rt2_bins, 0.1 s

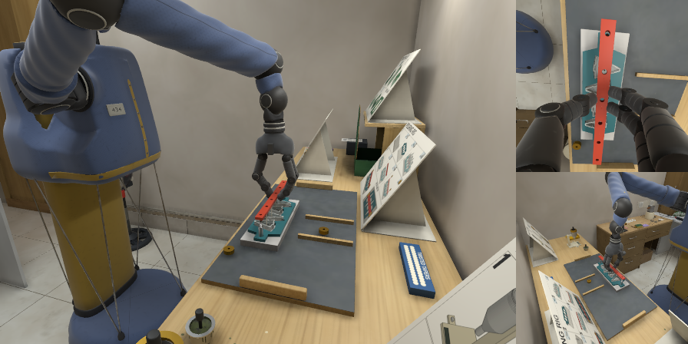R 779 -126 105, 3 -2 -100, 100 2 3, 15, tips 0 -19 176, 15 19 178, -15 18 178. Base. Camera 994 -902 428, -31 90 -31, 95 32 -2

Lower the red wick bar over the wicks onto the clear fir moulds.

0 128 128 127 128 128 128 255 128 128 128 128 128 128 128 128 128 128 128 128
